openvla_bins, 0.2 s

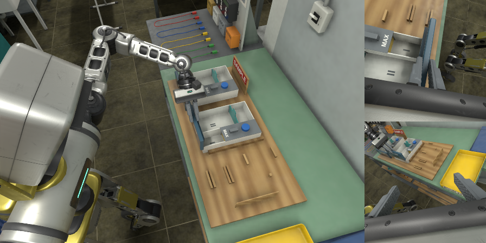R -29 319 440, 49 -29 82, 81 50 -31, 110. L 46 -13 914, 21 94 26, -97 23 -9, 13. Base. Camera 1677, -7 -58 -81

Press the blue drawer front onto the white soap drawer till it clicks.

128 128 128 128 128 128 255 128 132 134 128 128 129 0 128 128 128
